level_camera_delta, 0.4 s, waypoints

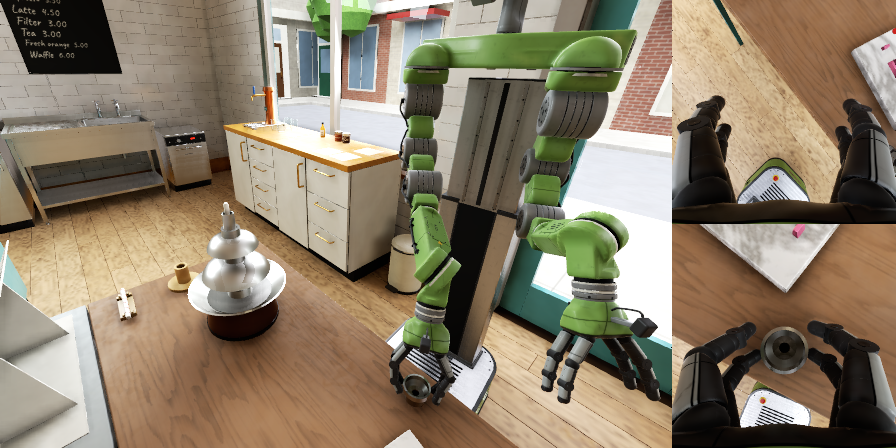R 177 596 413, -14 91 -40, -95 0 33, 56, tips 18 -38 146, 18 34 146, -18 36 146, -18 -36 146. L 445 474 330, 2 87 -50, -100 0 -4, 126, tips 18 74 147, 18 -74 147, -18 -74 147, -18 74 147. Base. Camera 642, 0 46 89, 100 -1 0

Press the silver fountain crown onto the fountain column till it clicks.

R500502500499501500509t500497500i500506500m500506500r500495500 L499499500500500500500t500500500r500500500 B500500500
